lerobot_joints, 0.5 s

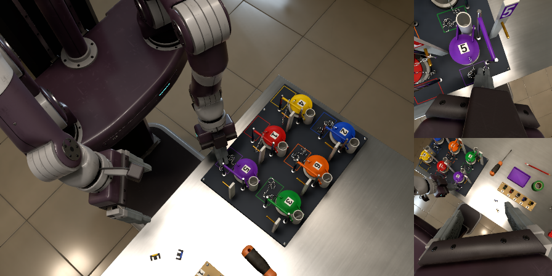R joints 9 -12 3 144 37 33 98, 324 -159 301, 33 28 -90, 69 -73 3, 94. L joints -21 19 59 114 -6 -38 -3, 328 70 29, 39 -22 -90, -49 -87 0, 2. Torso joints 758. Base. Camera 616 -226 1121, -30 27 -92, 76 65 -6
{"right_j1.pos": 9.5, "right_j2.pos": -12.1, "right_j3.pos": 2.8, "right_j4.pos": 144.0, "right_j5.pos": 36.7, "right_j6.pos": 33.4, "right_j7.pos": 98.0, "right_grip.pos": 100, "left_j1.pos": -20.8, "left_j2.pos": 18.8, "left_j3.pos": 58.8, "left_j4.pos": 114.0, "left_j5.pos": -6.5, "left_j6.pos": -38.0, "left_j7.pos": -2.6, "left_grip.pos": 2, "t1.pos": 757.6, "forward.pos": 0.0, "left.pos": 0.0, "turn_left.pos": 0.0}

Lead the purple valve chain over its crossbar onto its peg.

{"right_j1.pos": 9.5, "right_j2.pos": -12.2, "right_j3.pos": 2.8, "right_j4.pos": 144.0, "right_j5.pos": 36.7, "right_j6.pos": 33.4, "right_j7.pos": 98.0, "right_grip.pos": 100, "left_j1.pos": -20.8, "left_j2.pos": 7.0, "left_j3.pos": 53.0, "left_j4.pos": 123.2, "left_j5.pos": -3.8, "left_j6.pos": -33.9, "left_j7.pos": -1.2, "left_grip.pos": 0, "t1.pos": 757.6, "forward.pos": 0.0, "left.pos": -0.1, "turn_left.pos": 0.0}
